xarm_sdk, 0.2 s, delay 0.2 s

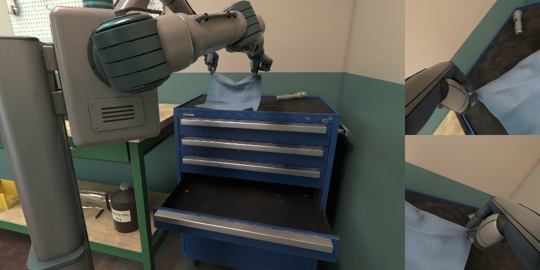R 694 256 529, 21 36 -91, 89 31 33, 0, tips 13 40 122, 22 49 119, 7 32 70, -8 29 64, -17 31 56. L 594 475 543, 1 1 -100, -91 -42 -2, 0, tips 14 -43 119, 17 -57 121, 7 -32 70, -8 -29 64, -17 -31 56. Camera -15 -597 606, 43 85 -30, 89 -46 -2
right.set_servo_cartesian([694.0, 255.8, 528.9, 160.2, -14.8, 114.6])
right.set_gripper_position(0)
right.move_thumb(13.1, 39.6, 121.6)
right.move_index(21.8, 49.4, 119.3)
right.move_middle(6.9, 32.2, 69.8)
right.move_ring(-7.6, 28.8, 64.1)
right.move_little(-16.6, 30.9, 56.3)
left.set_servo_cartesian([594.5, 474.7, 543.4, -179.1, 0.2, -64.9])
left.set_gripper_position(0)
left.move_thumb(13.7, -43.3, 119.2)
left.move_index(16.5, -57.1, 121.2)
left.move_middle(6.8, -32.5, 69.7)
left.move_ring(-8.2, -28.7, 64.4)
left.move_little(-16.7, -31.0, 55.9)

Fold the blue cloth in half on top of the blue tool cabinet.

right.set_servo_cartesian([702.6, 258.8, 546.0, 158.6, -15.0, 113.1])
right.set_gripper_position(1)
right.move_thumb(16.0, 54.1, 115.7)
right.move_index(19.8, 37.7, 113.6)
right.move_middle(6.9, 32.0, 69.7)
right.move_ring(-8.0, 28.3, 62.6)
right.move_little(-16.6, 31.1, 57.5)
left.set_servo_cartesian([613.3, 479.6, 548.8, -176.2, -0.3, -67.5])
left.move_thumb(18.3, -65.6, 107.3)
left.move_index(21.3, -30.3, 108.9)
left.move_middle(6.8, -32.5, 70.1)
left.move_ring(-8.5, -29.0, 62.6)
left.move_little(-16.7, -30.9, 57.1)
